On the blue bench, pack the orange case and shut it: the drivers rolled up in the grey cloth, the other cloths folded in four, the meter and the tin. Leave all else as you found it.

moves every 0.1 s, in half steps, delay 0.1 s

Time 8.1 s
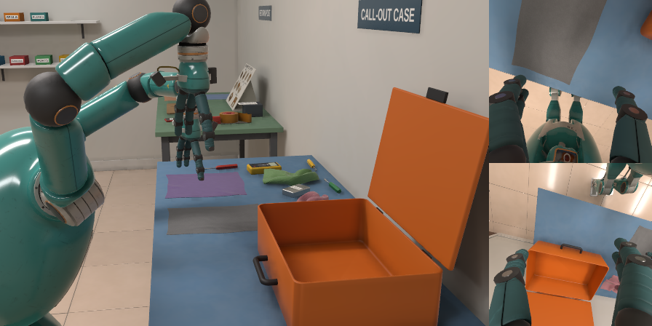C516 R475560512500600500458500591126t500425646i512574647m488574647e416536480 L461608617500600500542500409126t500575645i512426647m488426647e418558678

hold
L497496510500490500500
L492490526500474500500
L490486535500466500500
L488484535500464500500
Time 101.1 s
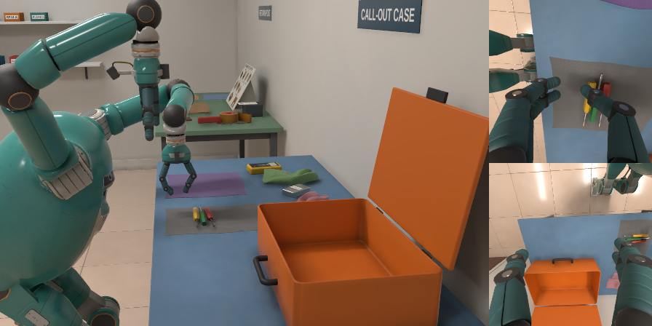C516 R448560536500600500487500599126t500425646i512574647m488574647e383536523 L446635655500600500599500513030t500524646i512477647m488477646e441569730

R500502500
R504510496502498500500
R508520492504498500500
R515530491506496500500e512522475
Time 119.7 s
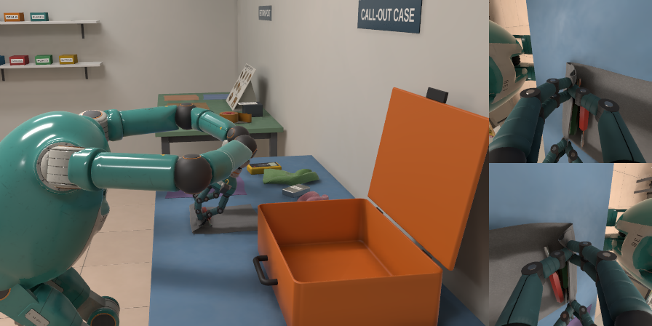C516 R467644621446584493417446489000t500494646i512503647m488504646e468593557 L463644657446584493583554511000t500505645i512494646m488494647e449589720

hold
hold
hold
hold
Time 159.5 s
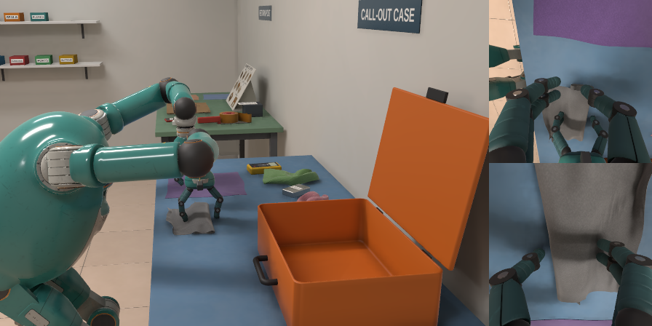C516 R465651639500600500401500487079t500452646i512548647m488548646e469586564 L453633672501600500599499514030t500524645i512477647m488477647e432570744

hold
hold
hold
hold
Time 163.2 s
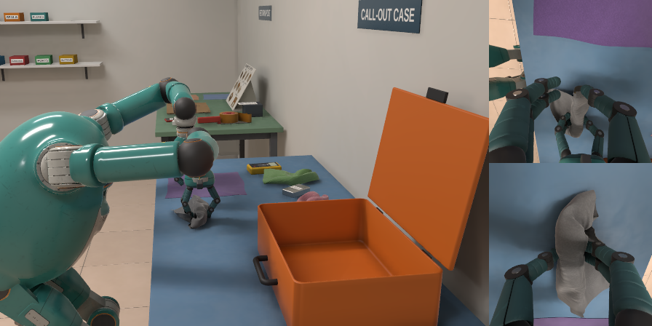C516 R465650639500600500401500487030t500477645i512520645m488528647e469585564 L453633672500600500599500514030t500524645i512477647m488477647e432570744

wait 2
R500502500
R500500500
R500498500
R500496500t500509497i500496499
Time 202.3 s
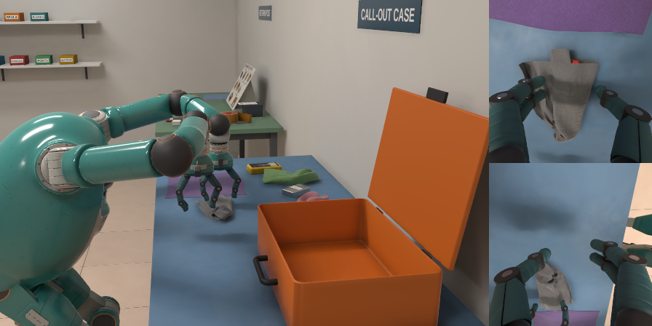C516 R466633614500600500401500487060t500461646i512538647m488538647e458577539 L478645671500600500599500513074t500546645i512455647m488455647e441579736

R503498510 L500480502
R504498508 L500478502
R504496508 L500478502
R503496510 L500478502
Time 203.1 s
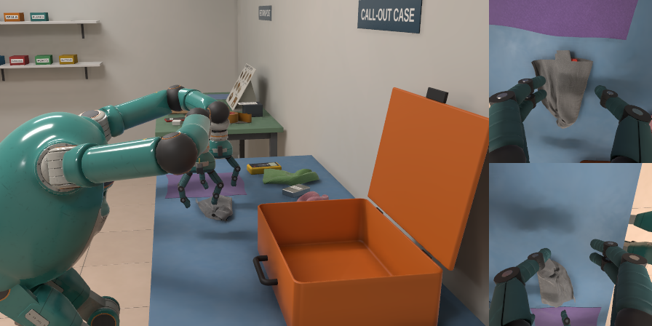C516 R467631618500600500401500487060t500461646i512538647m488538647e461577543 L478635672500600500599500513074t500546645i512455647m488455647e439575736

R512494531 L478486529
R514494531 L478486529
R514496531 L478486529
R514496529 L478486529
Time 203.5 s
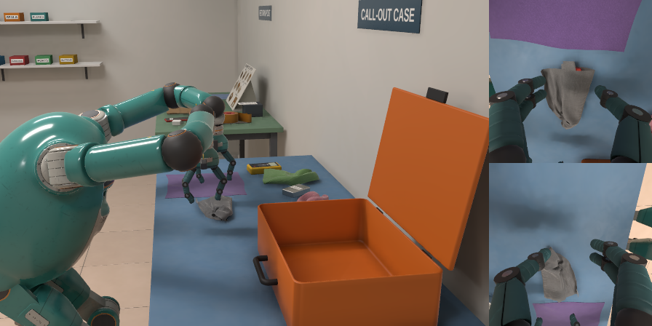C516 R470630624500600500401500487060t500461646i512538647m488538647e463576549 L474632678500600500599500514074t500546645i512455647m488455647e434574742

R512494529 L476486529500500500500
R512494527 L478486525
R507496518 L487492515
hold
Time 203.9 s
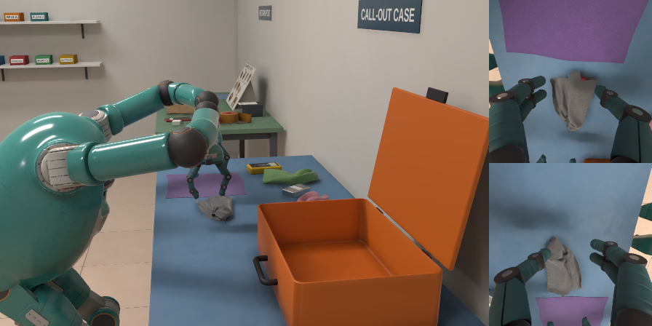C516 R473629631500600500401500487060t500461646i512538647m488538647e465576556 L469629684500600500599500514074t500546645i512455647m488455647e429572748

hold
hold
R510512501t500497500i500503500m500503500
R518524503
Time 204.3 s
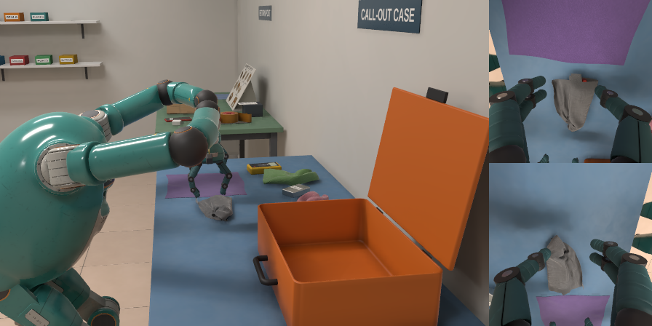C516 R473629631500600500401500487060t500461646i512538647m488538647e466576557 L468629685500600500599500514074t500546645i512455647m488455647e428572748

R518530503t500498500i500502500
R518528503
R520528503
R520528503
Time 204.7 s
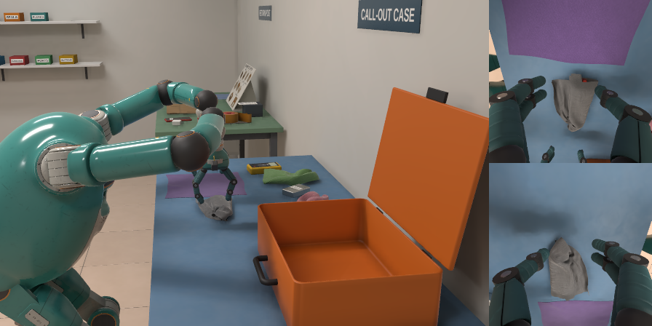C516 R477635632500600500401500487065t500459646i512540647m488540647e466580557 L468629685500600500599500514074t500546645i512455647m488455647e428572748

R520528503
R516528503e503508510
R510526503
R504522502
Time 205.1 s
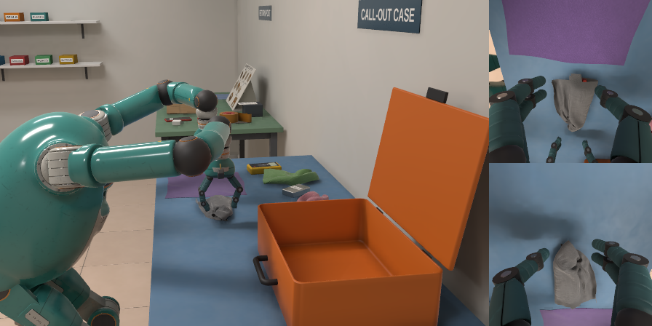C516 R481641633500600500401500487065t500459646i512540647m488540647e467583559 L468629685500600500599500514074t500546645i512455647m488455647e428572748

R500522500
R500520500
R500520500
R500520500
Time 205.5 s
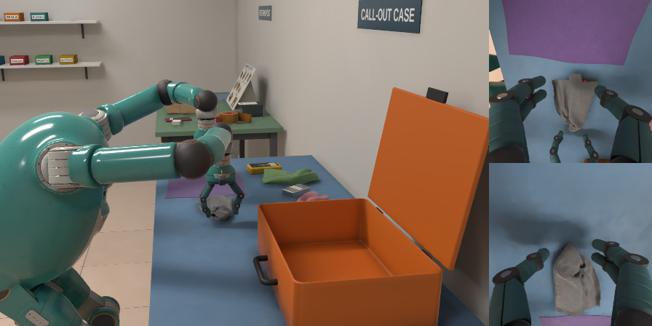C516 R481646633500600500401500487065t500459646i512540647m488540647e468585559 L468629685500600500599500514074t500546645i512455647m488455647e428572748

R500512500
hold
hold
R500502500
R500504500
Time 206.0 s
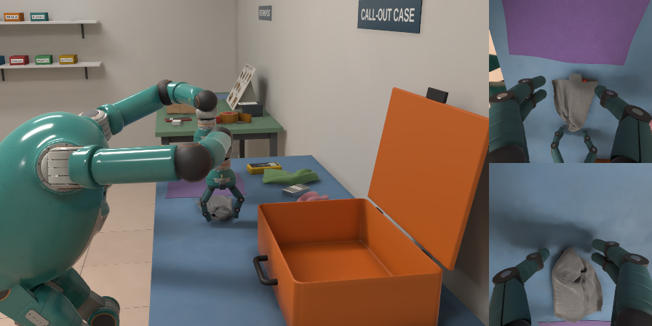C516 R481648633500600500401500487065t500459646i512540647m488540647e468586559 L468629685500600500599500514074t500546645i512455647m488455647e428572748

R500506500498500500500
R498506500
R500506500
R500508500
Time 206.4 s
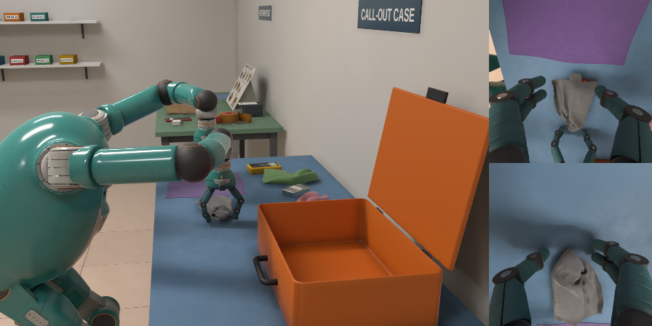C516 R481650633500600500401500487065t500459646i512540647m488540647e468587559 L468629685500600500599500514074t500546645i512455647m488455647e428572748

R500508500
R500506500
R500506500
R500508500
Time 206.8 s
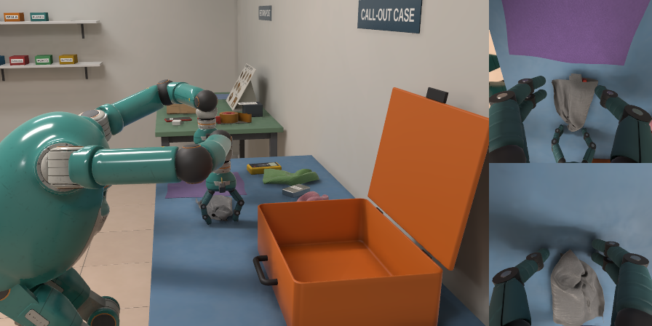C516 R481651633500600500401500487065t500459646i512540647m488540647e468587559 L468629685500600500599500514074t500546645i512455647m488455647e428572748

R500500500
hold
hold
hold
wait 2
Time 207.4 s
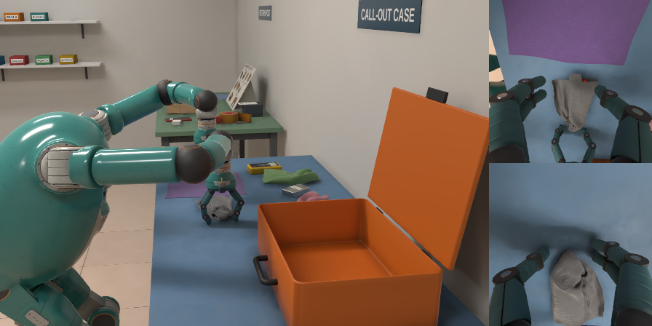C516 R481651633500600500401500487065t500459646i512540647m488541647e468588559 L468629685500600500599500514074t500546645i512455647m488455647e428572748

Rt500505500i500495500m500495500
hold
Rt500505500i500495500m500495500
Rt500505500i500495500m500495500
Rt500505500i500495500m500495500
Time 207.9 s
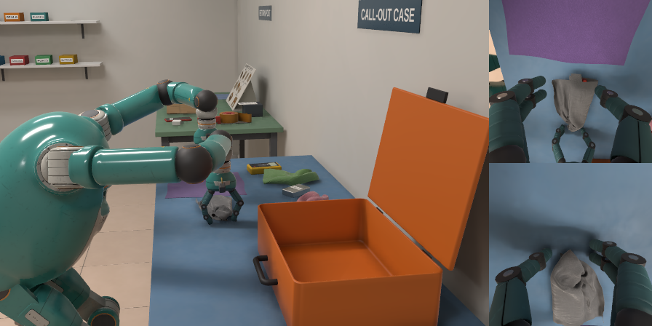C516 R481651633500600500401500487056t500464646i512536647m488536647e468587559 L468629685500600500599500514074t500546645i512455647m488455647e428572748

Rt500505500i500495500m500495500
Rt500505500i500495500m500495500
Rt500505500i500495500m500495500
Rt500505500i500494500m500495500
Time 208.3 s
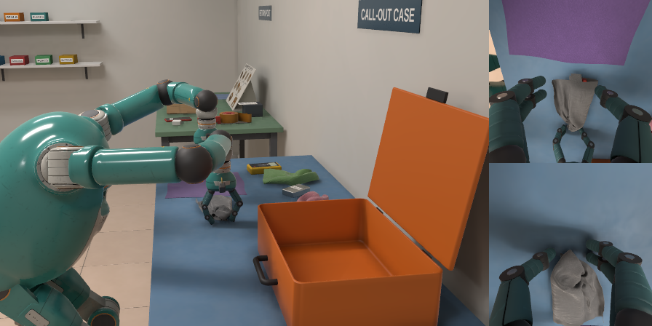C516 R481651633500600500401500487045t500469646i512531647m488531647e468587559 L468629685500600500599500514074t500546645i512455647m488455647e428572748

Rt500505500i500494500m500495500
Rt500505500i500494500m500495500
Rt500505500i500494500m500495500
Rt500505500i500494500m500495500
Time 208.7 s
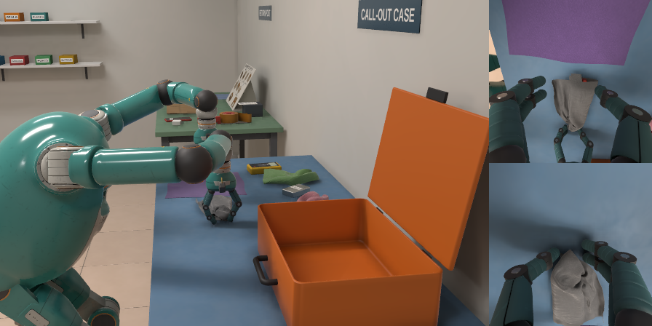C516 R481651633500600500401500487032t500475646i512524647m488526647e468587559 L468629685500600500599500514074t500546645i512455647m488455647e428572748

Rt500505500i500494500m500495500
Rt500505500i500494500m500495500
Rt500505500i500494500m500495500
Rt500505500i500494500m500495500
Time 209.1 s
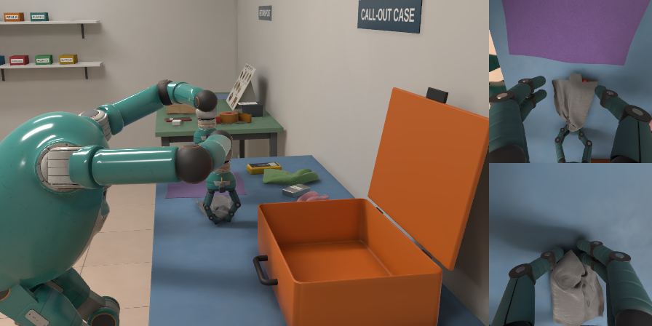C516 R481651633500600500401500487020t500481646i512517647m488520647e468587559 L468629685500600500599500514074t500546645i512455647m488455647e428572748

Rt500505500i500494500m500495500
Rt500505500i500494500m500495500
Rt500505500i500494500m500495500
R500502500t500505500i500494500m500495500
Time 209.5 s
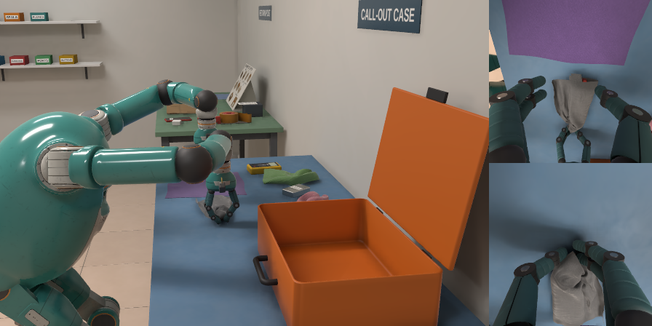C516 R481651633500600500401500487008t500487646i512511647m488514647e468587559 L468629685500600500599500514074t500546645i512455647m488455647e428572748

Rt500505500i500494500m500495500
R500504500t500505500i500494500m500495500
Rt500505500i500494500m500495500
Rt500505500m500495500
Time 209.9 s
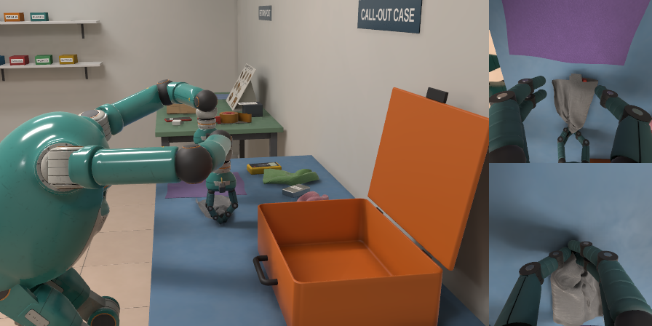C516 R481651633500600500401500487000t500493646i512504647m488509647e468588559 L468629685500600500599500514074t500546645i512455647m488455647e428572748

Rt500506500m500495500
R500504500i500497499m500494499
Rm500493499
R498504500t500507496i500494497m500494497
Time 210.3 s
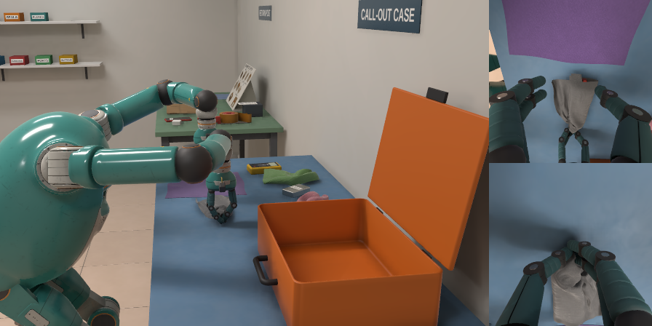C516 R481651633501600500401501487000t500495647i512503648m488508648e468587559 L468629685500600500599500514074t500546645i512455647m488455647e428572748

Rt500512493i500490495m500489495
Rt500517491i500487494m500486494
R500502500m500486494
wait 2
R500504500
